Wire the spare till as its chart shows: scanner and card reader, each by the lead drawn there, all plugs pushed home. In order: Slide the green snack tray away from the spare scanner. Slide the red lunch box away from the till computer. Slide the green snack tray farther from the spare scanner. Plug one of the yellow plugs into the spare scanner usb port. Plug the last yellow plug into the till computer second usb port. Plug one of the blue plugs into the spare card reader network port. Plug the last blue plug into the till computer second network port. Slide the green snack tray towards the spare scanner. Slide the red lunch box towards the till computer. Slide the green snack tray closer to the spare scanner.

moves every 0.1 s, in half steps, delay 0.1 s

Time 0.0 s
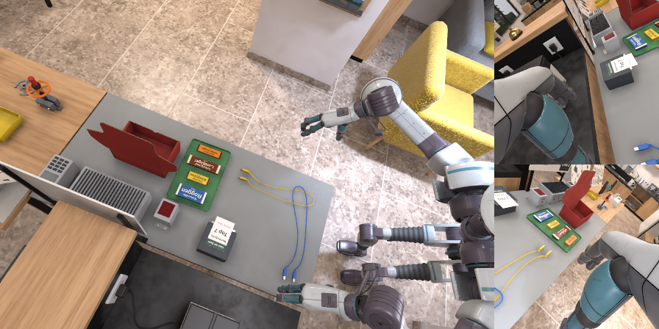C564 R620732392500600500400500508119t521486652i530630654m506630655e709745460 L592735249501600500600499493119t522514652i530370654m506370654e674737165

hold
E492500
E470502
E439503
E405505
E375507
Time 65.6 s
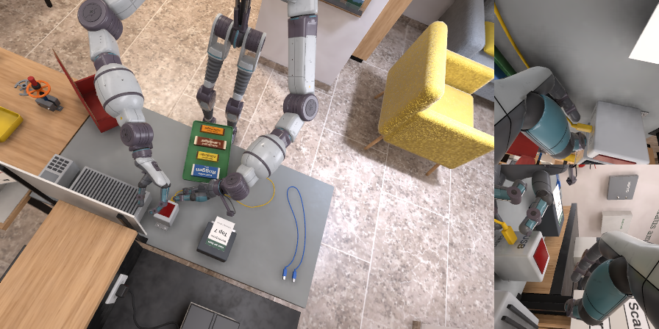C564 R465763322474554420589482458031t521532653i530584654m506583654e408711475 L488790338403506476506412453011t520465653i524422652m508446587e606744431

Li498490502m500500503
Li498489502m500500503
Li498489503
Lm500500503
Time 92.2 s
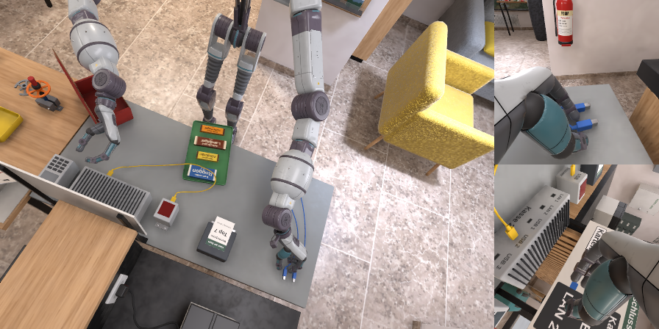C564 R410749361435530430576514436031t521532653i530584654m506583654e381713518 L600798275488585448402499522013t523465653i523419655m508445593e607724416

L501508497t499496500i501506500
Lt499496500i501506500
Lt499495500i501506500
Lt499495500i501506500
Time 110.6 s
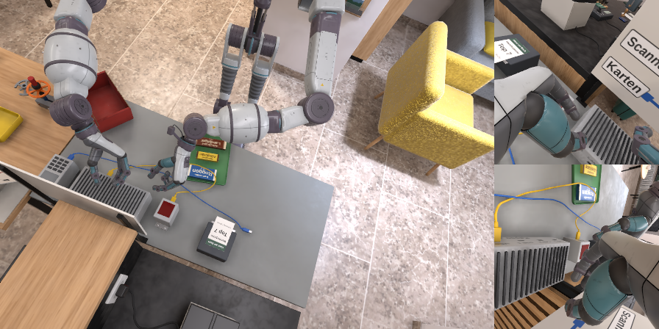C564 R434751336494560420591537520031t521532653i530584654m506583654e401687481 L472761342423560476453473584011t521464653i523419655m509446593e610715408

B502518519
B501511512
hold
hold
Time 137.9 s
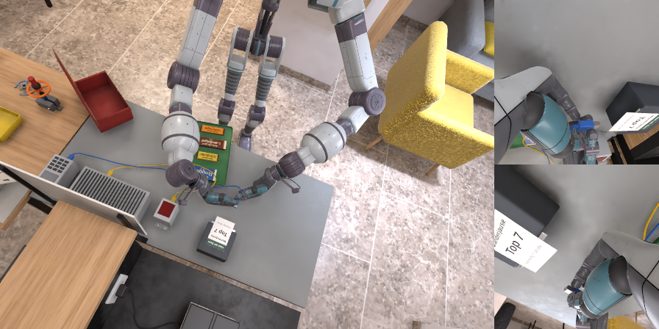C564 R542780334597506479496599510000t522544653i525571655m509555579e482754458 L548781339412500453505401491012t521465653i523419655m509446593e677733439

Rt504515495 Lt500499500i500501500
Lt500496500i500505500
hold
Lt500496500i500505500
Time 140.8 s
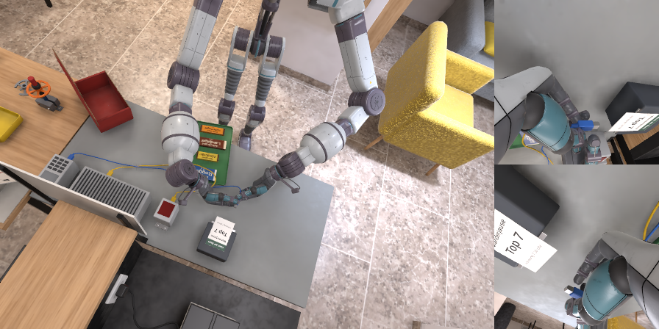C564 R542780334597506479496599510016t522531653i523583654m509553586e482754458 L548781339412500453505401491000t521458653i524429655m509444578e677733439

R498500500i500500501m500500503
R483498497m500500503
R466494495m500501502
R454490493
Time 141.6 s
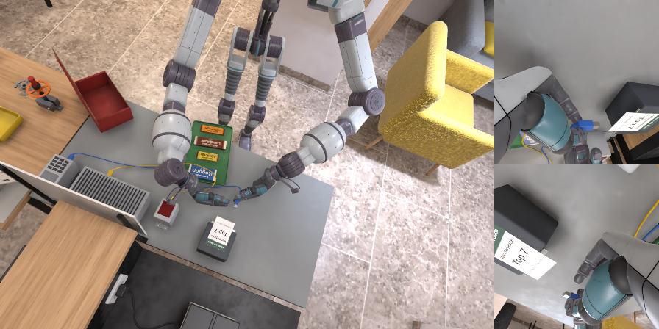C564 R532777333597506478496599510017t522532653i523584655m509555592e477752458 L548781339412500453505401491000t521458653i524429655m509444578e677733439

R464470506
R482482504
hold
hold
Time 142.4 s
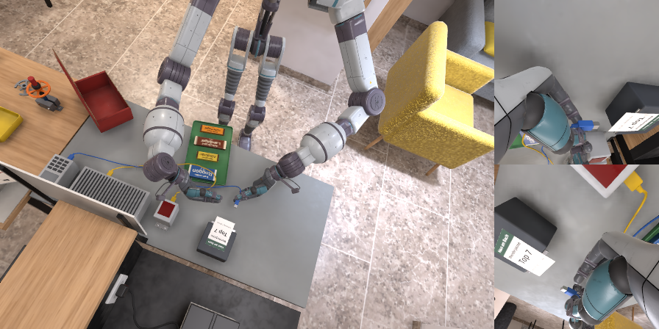C564 R524771334597506479496599510017t522532653i523584655m509555592e472751458 L548781339412500453505401491000t521458653i524429655m509444578e677733439

hold
R498500500
hold
hold
R480496512502506502500 L478494503500502498500e489494486
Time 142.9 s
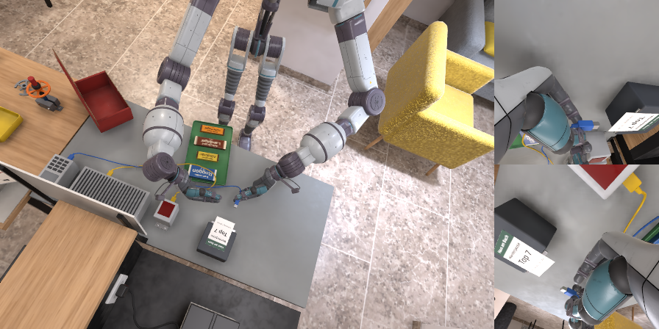C564 R524771334597506479496599510017t522532653i523584655m509555592e472751459 L548781339412500453505401491000t521458653i524429655m509444578e677733439

R458492523503512503500 L452486504502502498500
R430486537503518503500 L419474505503504497500t502492498i501509497
R416482547505522503500 L402472509505504495500t502493498i501508497
R407480552505526505500 L392472511505504495500t502492498i501509497
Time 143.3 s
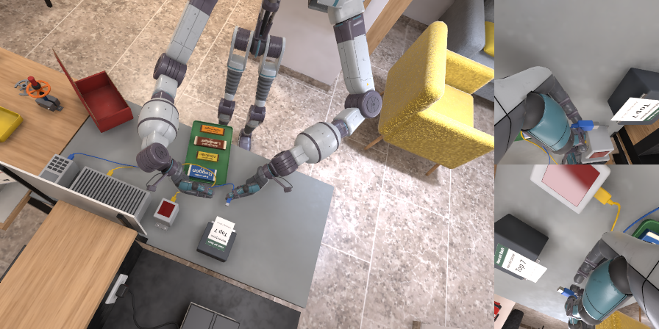C564 R514769339595509469494599512017t522532653i523584655m509555592e467753465 L537778340411502455503401489000t521458653i524429655m509444578e672733435

R407480554505526505500 L388474514t501493499i501508498e413528478
R407482554505526505500e441508576 L389480517503504497500e398554499
R408484556505526505500e444504575 L388486522505504497500t501492498i501509497e383572519
R406484557506528507500 L388488524503502497500t502490497i502510496e373572529
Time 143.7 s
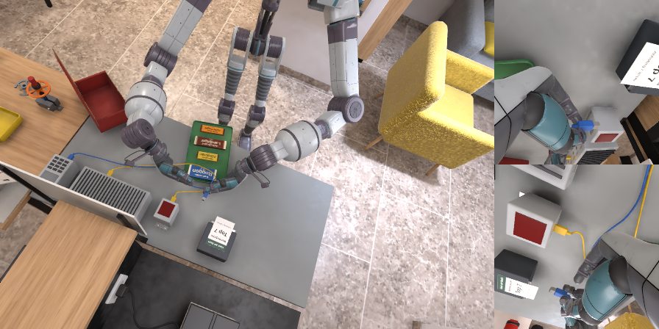C564 R495765349586515452493598517017t522532653i523584655m509555592e456756481 L514774343409506458500401486001t521458654i524429655m509444578e654739431

R407490561508530507500 L387492528503502497500t502488497i502512496e370566534
R409494562508532507500 L390498532503502497500t501485496i502514496e384542521
R413498563506532507500 L390504532503500495500t502484495i503516495e400518503
R415500563506534509500 L393506535503500495500t502486496i503515495e410504499
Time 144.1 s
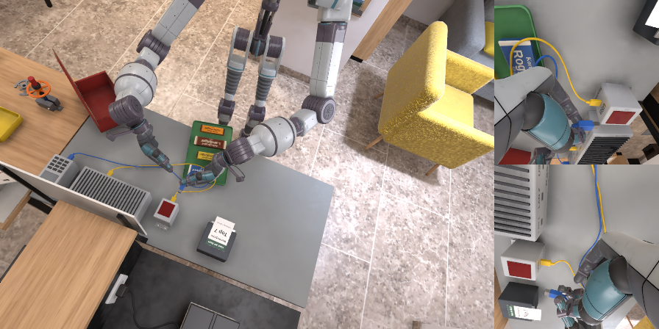C564 R475764361573522435493597524017t522532653i523584655m509555592e446757497 L491773349408509461497402483000t521457653i524429655m509444578e629751436

R420508564508534509500 L394514541503502497500t503484495i503517494e406510510
R427508559508534507500 L399520546503504497500t502486496i501515495e406512520
R435510553506530507500 L402528549505504495500t502484495i502517494e409512523
R451506541505524505500 L409532544505504495500t503482494i503518493e416504518
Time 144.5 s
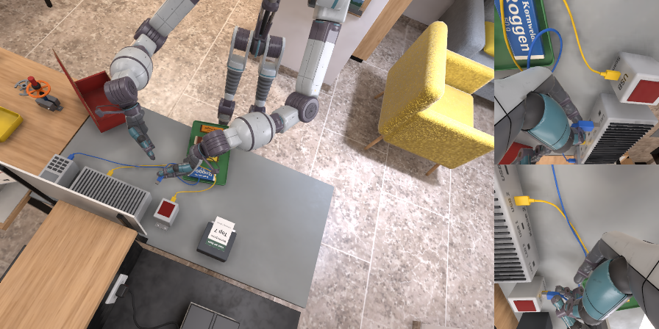C564 R458765373554529421494595530017t522532653i523584655m509555592e441757514 L470777357408513463494402480000t520457653i524429656m509444578e610752438

R467506527503516503500 L417536534505504497500e426494509
R484504512502508502500 L437540511503502497500e445480491
L455538489i502518493e462468475
R500500498 L474534475e476464466
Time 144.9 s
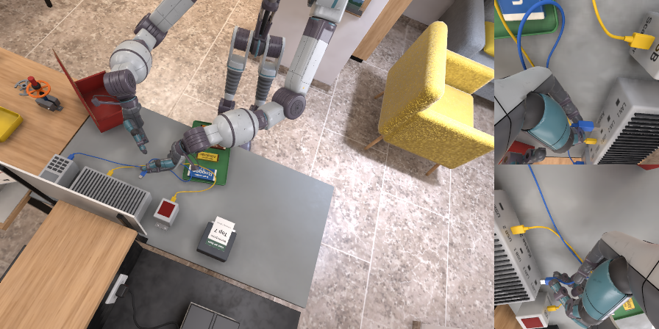C564 R451766378545531416495594533017t522532653i523584655m509555592e440757522 L454784363407516466492403478000t520456653i525430655m509444578e595751439

L484524473e485464466
L496514480e493476477
Le498490490
Lt503485496i503516495
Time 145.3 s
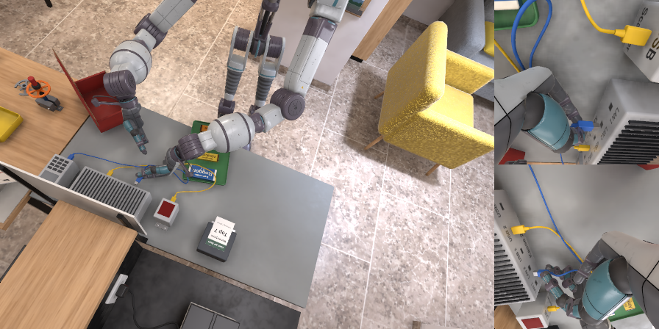C564 R451766378545532416495594533017t522532653i523584655m509555592e440757522 L451788358407516466492403478000t520457653i524430655m509444578e592745434

Lt502490498i502511497
Lt502492498i502510497
Lt502491498
hold
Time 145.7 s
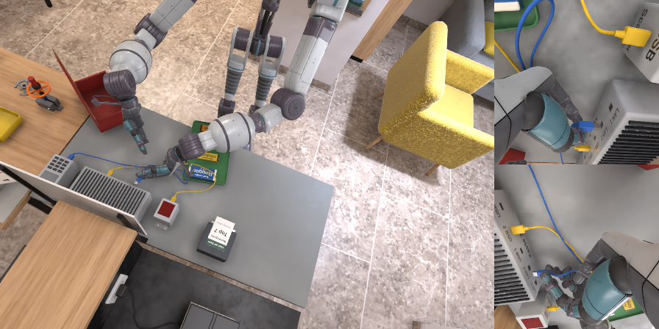C564 R451766378545532416495594533017t522532653i523584655m509555592e440757522 L451788358407516466491403478000t520457654i525429656m509444578e592745434

hold
L500500500
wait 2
L494502501506496499500e484508512
L488504502510490500500e467516527
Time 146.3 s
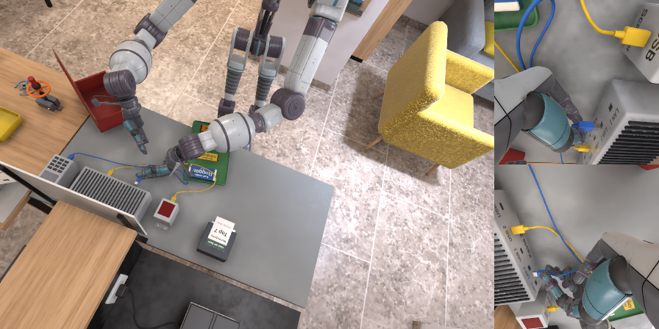C564 R451766378545532416495594533017t522532653i523584655m509555592e440757522 L451788358407516466491403478000t520457654i525430656m509444578e592745434

R500500500 L482506504515488501500t502489497i501511497e450526545
L482504502515486501500t502487496i501513496e443526551
L486506501512488499500t503486496i502515495e450518543
L489504496508490500500t503484495i503516494e463508528
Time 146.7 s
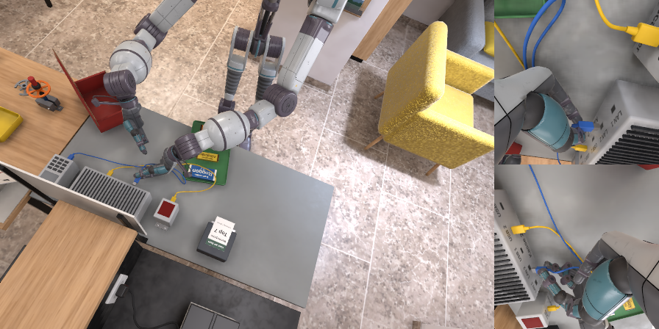C564 R452766378545532417495594533017t522532653i523584655m509555592e440757521 L449789358410519461494405468000t520457654i524430656m509444578e583749441

Lt503486496i503515495e479500515
Lt503488497i502513496
L500500500t502490498i501510497
hold
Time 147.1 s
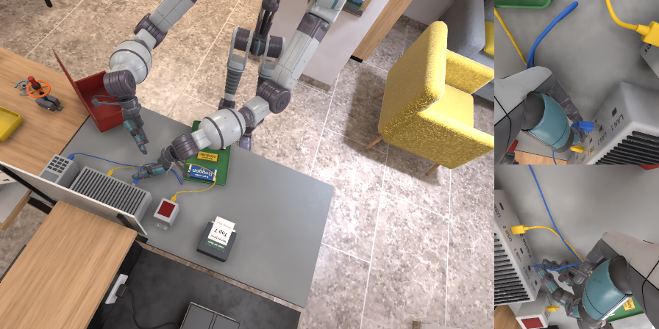C564 R452766378545532416495594533017t522532653i523584655m509555592e440757521 L448790358412521458495407464000t520457654i525430656m509444578e578750445

hold
Lt502489497i501511497
L500498498
L499498494
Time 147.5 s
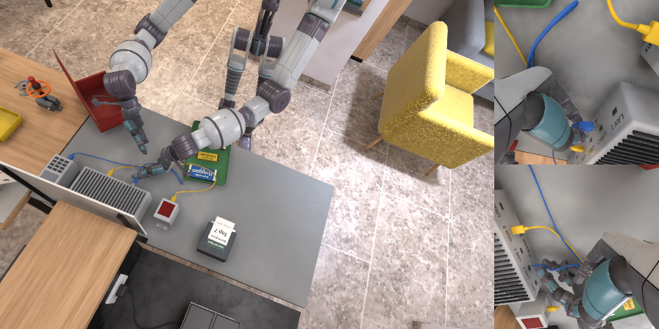C564 R452766378545532416495594533017t522532653i523584655m509555592e440757522 L447790358412521458495407465000t520457654i524429656m509444578e578750445

L496498491e499490488
L496500491e501488485
L496502493e499490488
L497502495e498492490
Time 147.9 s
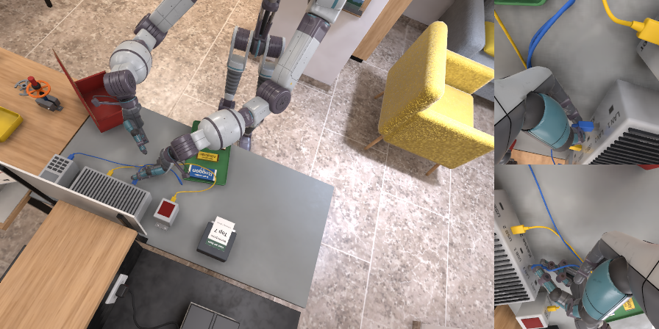C564 R452766378545532416495594533017t522532653i523584655m509555592e440757521 L447790356412520458495407465000t520457654i524429656m509444578e578748443

L495502495t503488497i502513496
Lt503487496i503515495
Lt503485496i503516495
L499500496t503483495i503518494
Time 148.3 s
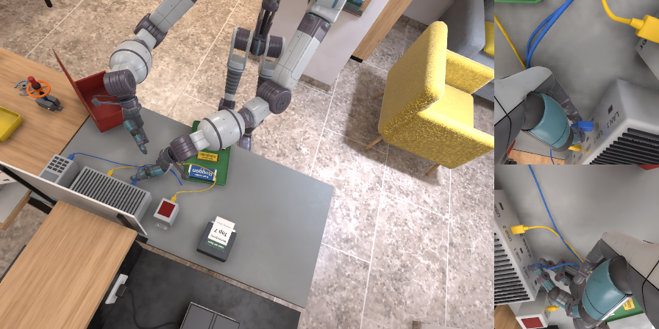C564 R452766378545532416495594533017t522532653i523584655m509555592e440757522 L446790356412521458495407465000t519457654i524429656m509444578e578747442

Lt504482494i503520493
Lt504481494i503522492
L499500494t505474490i505529488m500500501
L496500491t507462483i508540480e498490490
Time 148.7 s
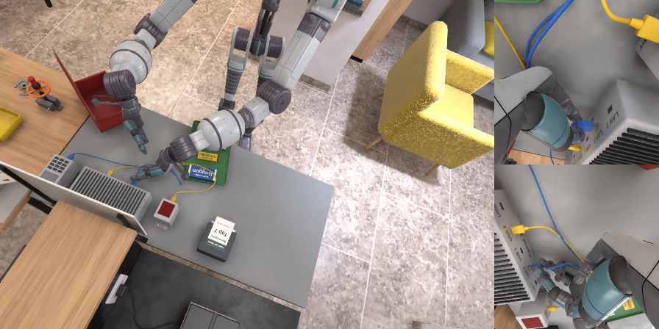C564 R452766378545532416495594533017t522532653i523584655m509555592e440757521 L446790356412521458495407464000t519456653i524429656m509444578e578747442

L495502487t508460482i509542478e499484484
L495502485t508460482e500482482
L494502483500500502500e498480482
L494502483i509543478m500500499e496480482
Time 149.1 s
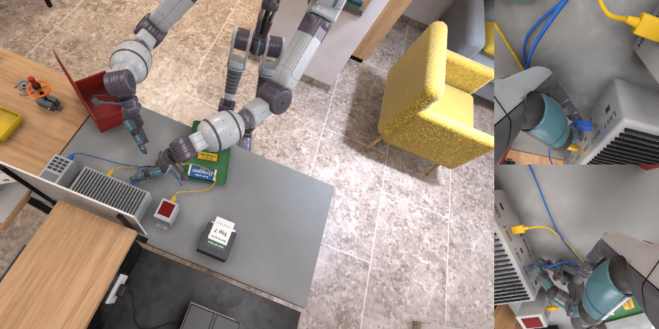C564 R452766378545532416495594533017t522532653i523584655m509555592e440757522 L445791355412521458495407464000t517454653i524429656m509444579e578745440

L493500479e494478483
L493500477e492478481
L493500475e490478484
Le489482488
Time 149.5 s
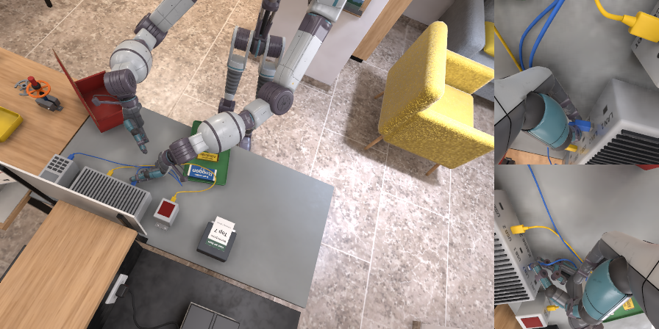C564 R452766378545531416495594533017t522532653i523584655m509555592e440757522 L445791354411520458496407464000t515451652i524427657m509444578e578743437

hold
L494498483
hold
hold
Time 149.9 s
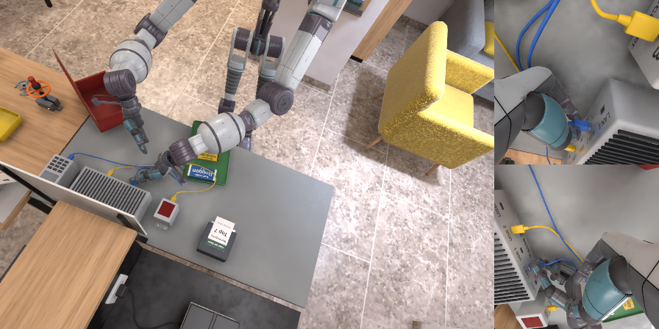C564 R452766378545531416495594533017t522532653i523584655m509555592e440757521 L445791353411520458496407464000t514451652i524427657m509444578e578741436

L495498485499498504500e494490493
L494500483502498508500e498488490
L494500481502500508500e498486488
L494500483501500506500e499488488
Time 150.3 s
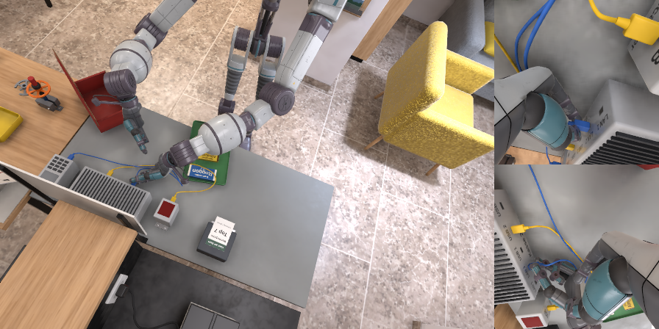C564 R452766378545531416495594533017t522532653i523584655m509555592e440757521 L445791352411518458499407462000t514451652i524427657m509444578e579741435

L494498483499500504500e496490491
L494498483
hold
hold
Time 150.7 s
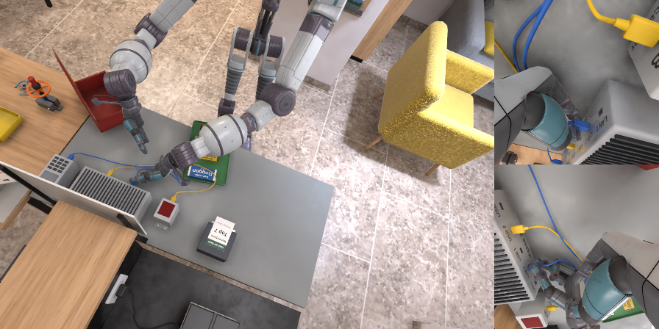C564 R452766378545531416495594533017t522532653i523584655m509555592e440757522 L445791352410517459500408462000t513450651i524427657m509444578e580741434

L492498481
L492498479e489482488
L492498479e491480488
hold
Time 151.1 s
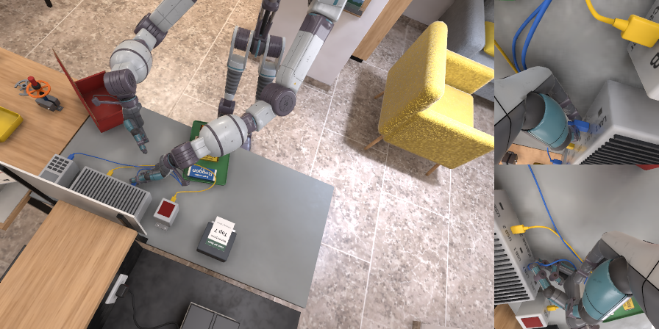C564 R452766378545531416495594533017t522532653i523584655m509555592e440757521 L445791352410517459500408462000t512450651i524427657m509444578e580740434

hold
hold
L494498489
L497498497e506494491
L498498502500500500500e509500494
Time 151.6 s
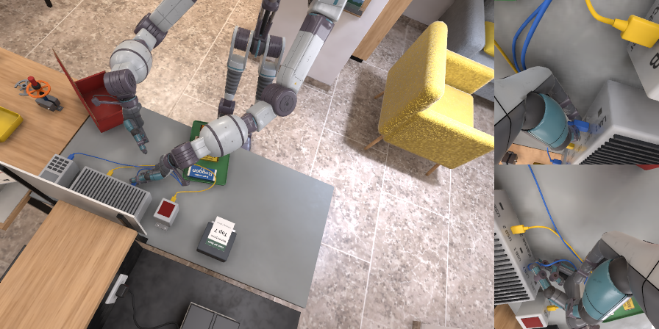C564 R452766378545531416495594533017t522532653i523584655m509555592e440757522 L445791352410517459500408462000t513450651i524427657m509444578e580739433

L499498506e507508503
L499498506t513464483i509546477e501510506
hold
hold
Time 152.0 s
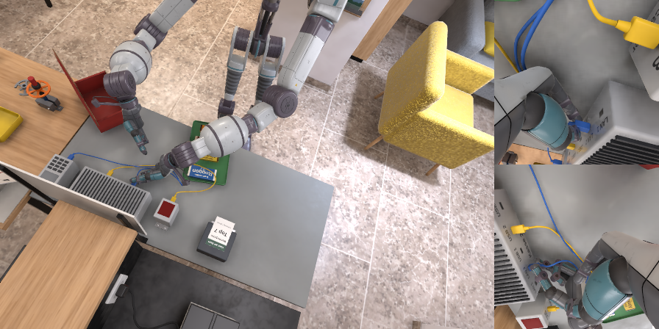C564 R452766378545532417495594533017t522532653i523584655m509555592e440757521 L446791352410517459500408461000t514451652i525428657m509444578e582740433

hold
Li508543479
Lt510474490i505534485m500500503
Lt508496498i501511495m500501507
Lt507511501i498491499m500501513
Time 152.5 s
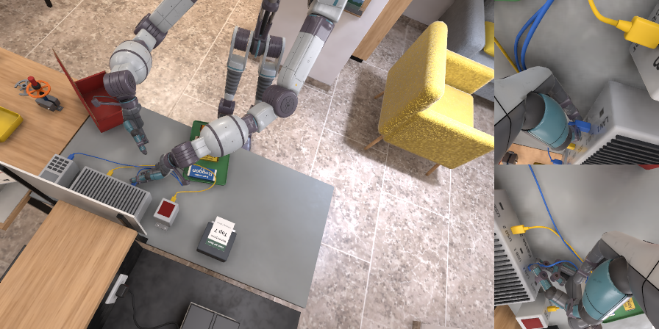C564 R452766378545532417495594533017t522532653i523584655m509555592e440757521 L446791353410517459500408461000t514452652i526428657m509445580e582740433

Lt507512501i498489499
Lt507512501i498490498m500500507
Lt502506501i499496499
Lt500501500i500501500
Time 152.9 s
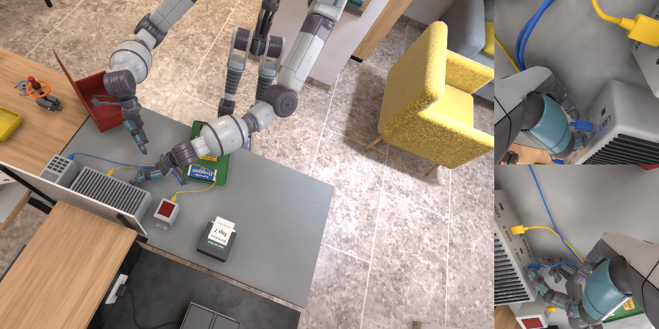C564 R452766378545532416495594533017t522532653i523584655m509555592e440757522 L445791353410517459500408462013t522465653i523419654m509446592e582740433

Lt499498500
hold
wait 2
R494500511499494506500 L500496502503500493500e479508517
R487502525501488512500 L503494503507500484500e460512531
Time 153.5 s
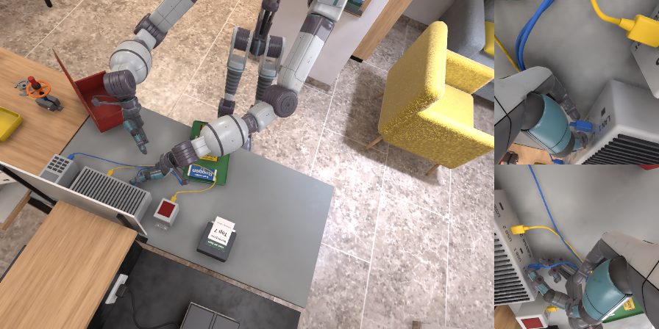C564 R452766378545532416495594533017t522532653i523584655m509555592e440757522 L445791353410517459500408462011t522464653i523420655m509446593e582740433

R478502541502482518500 L512490508508500482500e459518537
R474504551503476522500 L526488507507500484500e475522536
R472502553503472524500 L540484506504498489500e499532533
R474500552503472526500 L548476506e516534529
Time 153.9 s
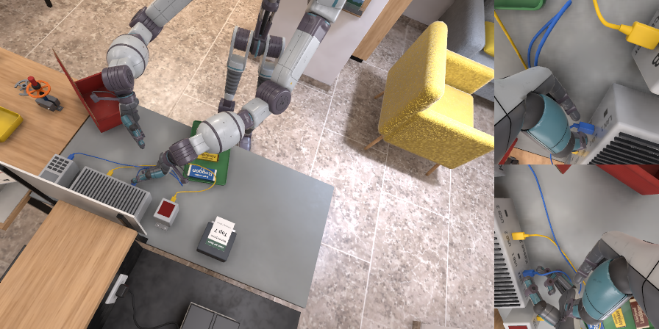C564 R448767386550538422480592532017t522532653i523584655m509555592e434753528 L448790355412528461490410457011t522464653i523420655m509446593e576744440

R474502552503472526500 L544466507e520534526
R474500552501472526500 L536456507498502500500e517526521
R474500552501472526500 L529460510494508499500e529516504
R474496551501472526500 L528466508486516501500e555506480
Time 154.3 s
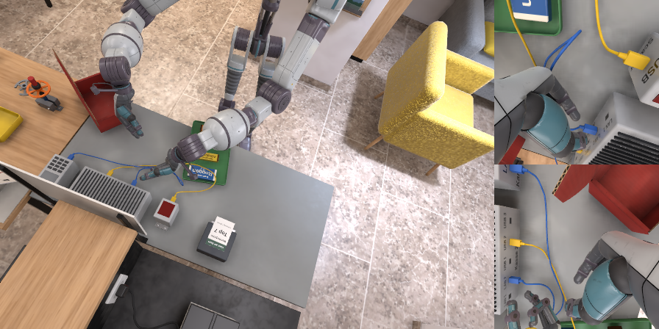C564 R443768397557549434457586527017t522532653i523584655m509555592e426744537 L457784356413530461488411457011t522464653i523420655m509446593e579750445

R475494548501470526500 L530478508480524500500e576496461
R477496546503472526500 L532488507478530501500e586486451
R479492543501472526500 L532492507476532501500e582482454
R476490542501472526500 L532490507474532501500e569486469
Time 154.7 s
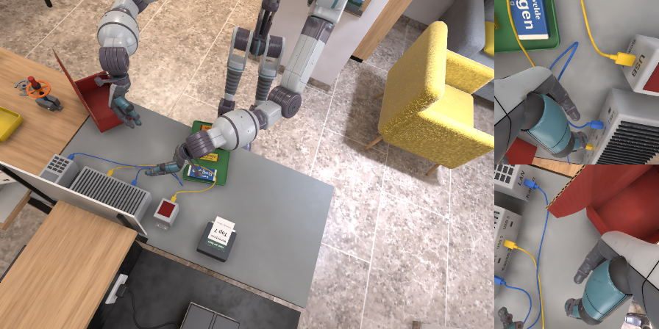C564 R438768408558561446437576518017t522532653i523584655m509555592e419734545 L463779359408526471483406470011t522464653i523420655m509446593e592750439

R479492543501472526500 L530492508473534500500e555494482
R478492541501472526500 L530490508475534499500
R482494539501472526500 L530492506475532499500
R481492537500472527500 L530490506476532501500
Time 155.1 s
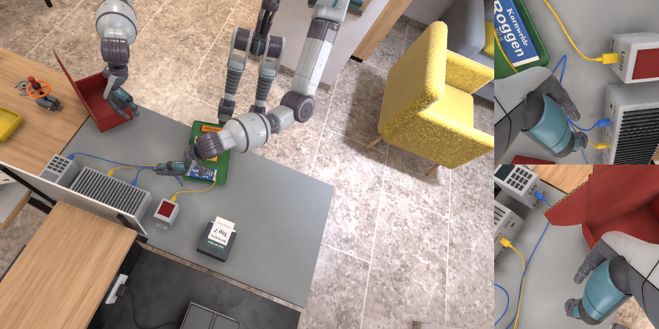C564 R433767417555572458422562504017t522532653i523584655m509555592e414725553 L469777361403523488478403492011t522464653i523420655m509446593e605748434

R483496536500472527500 L528490506476532501500
R483498536501472526500 L530490508476532501500
R485498534501472526500 L528490508473532500500
R486500532500472527500 L528490506473532500500
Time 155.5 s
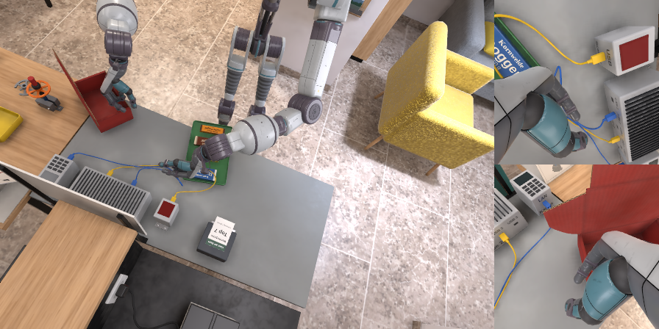C564 R429766425548582469412546487017t522532653i523584655m509555592e412718560 L475774363403522506479403514011t522464653i523420655m509446593e613747432

R488500531500472527500 L528490506476532501500
R488502531500474527500e500474537 L528490506476530501500
R488504529500474527500 L528492508475530499500
R488504529500472527500 L528492506475532499500e534482485
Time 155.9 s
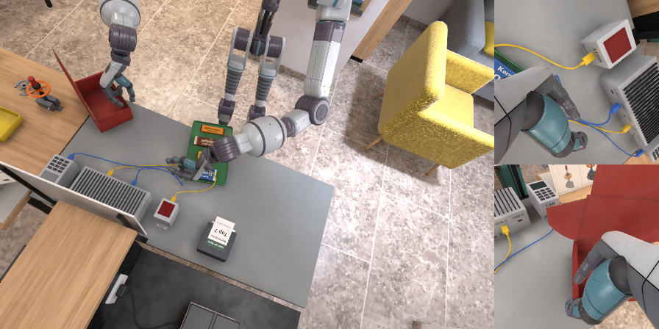C564 R426766432537590477409529469017t522532653i523584655m509555592e412713568 L480773365406524523485408536011t522464653i523420655m509446593e620746430

R490504529500472527500 L526492507476532501500
R490506529500474527500 L526492507476532501500
R490506529499476525500 L527496511475532499500
R491504526499476523500 L528492508475532499500e518498500
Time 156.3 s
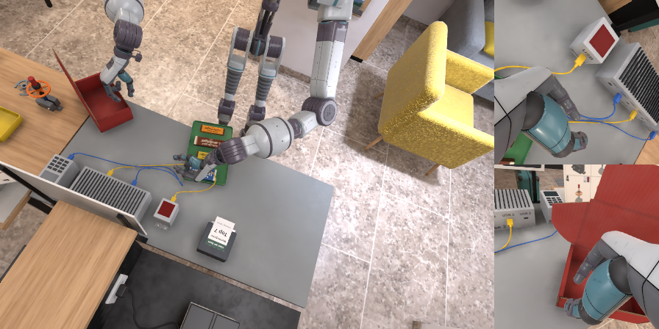C564 R423768438522596483413512452017t522532653i523584655m509555592e413709575 L486771368413530538495416554011t522464653i523420655m509446593e626743428

R494504520500482518500 L526496509475530499500e517500503
R495504513501488512500 L524498509476530501500e520494498
L524496507476532501500
R498502502500498502500 L526498509475532499500
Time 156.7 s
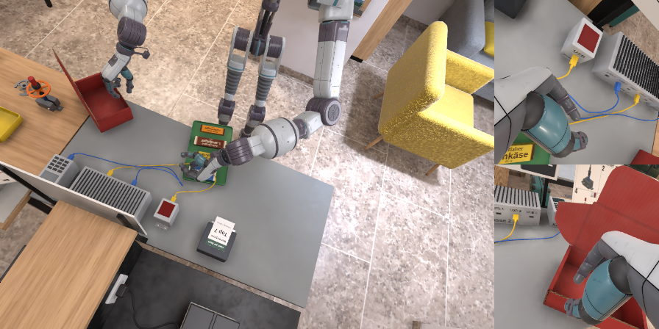C564 R421768443512598485419500441017t522532653i523584655m509555592e415707581 L492771370423539550508427568011t522464653i523420655m509446593e631742427

L526500509475532499500
L526496509476530501500
L524494509476530501500
L525496511475532499500
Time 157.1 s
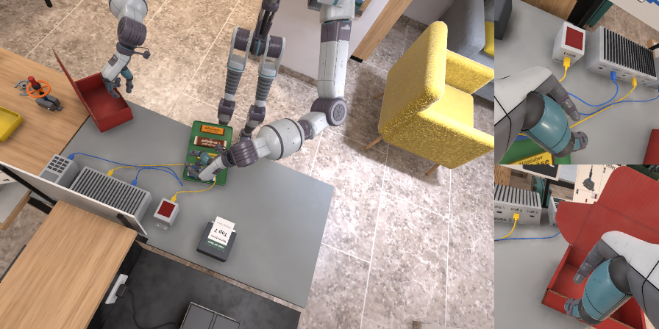C564 R421769443511598485420500440017t522532653i523584655m509555592e415707581 L498770372435548559524440576011t522464653i523420655m509446593e635739426

L525498511475532499500
L525498511475532499500
L525498513475532499500
L525496511476532501500
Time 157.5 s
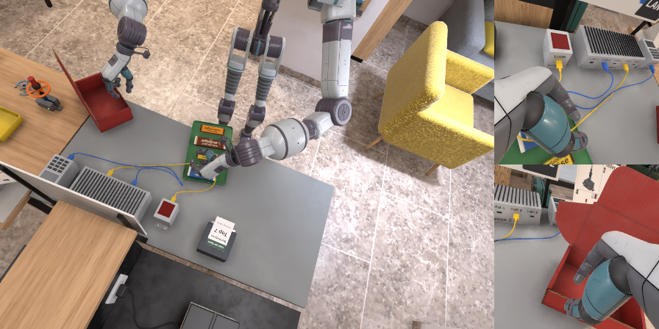C564 R421769443511598485420500440017t522532653i523584655m509555592e415707581 L504770375449560562541454578011t522464653i523420655m509446593e639737425

L525498511476530501500
L525500513475530499500
L525500513475532499500
L525502513475532499500
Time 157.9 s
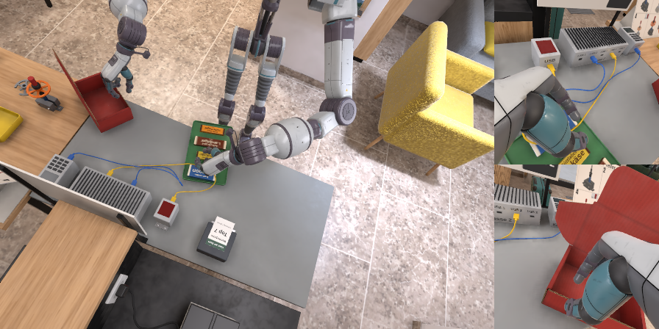C564 R421769443511598485420500440017t522532653i523584655m509555592e415707581 L509770377462571560558468575011t522464653i523420655m509446593e643735424

L525504513475532499500
L526504515476532501500
L525504513478532501500
L526506515477530499500e522486497
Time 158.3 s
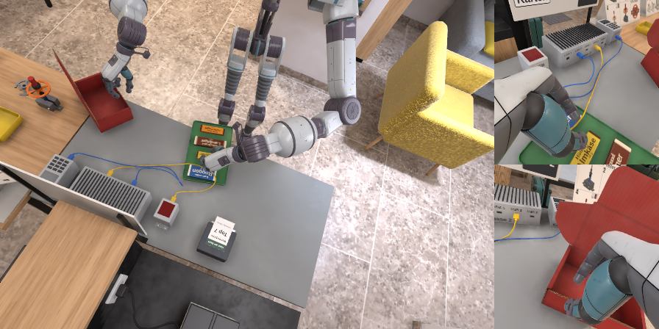C564 R421769443511598485420500440017t522532653i523584655m509555592e415707581 L515771380475581553574481564011t522464653i523420655m509446593e647733424

L526506515475530499500
L526506515475532499500
L528508515475532499500
L528506515475532499500
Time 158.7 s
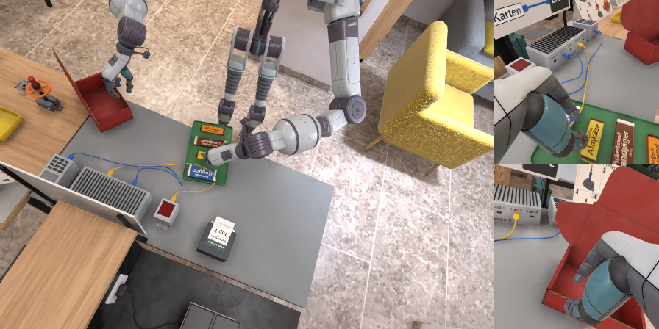C564 R421769443511598485420500440017t522532653i523584655m509555592e415707581 L521773382486590542587490549011t522464653i523420655m509446593e651731424

L526508515476530501500
L526506515478530501500
L528508517477532499500
L528508517475532499500
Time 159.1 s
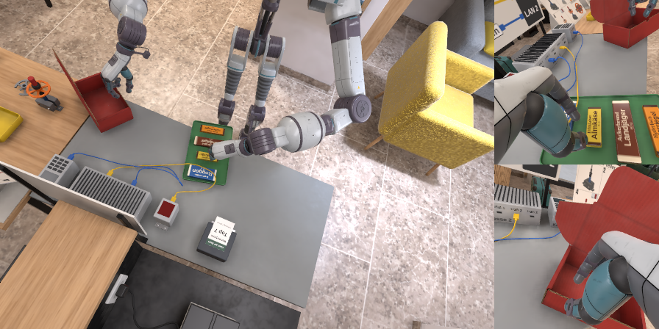C564 R421769443511598485420500440017t522532653i523584655m509555592e415707581 L527775385494596528595498530011t522464653i523420655m509446593e656730425

L528508517475532499500
L528508517475530499500
L526508515477530499500
L525508513480526500500
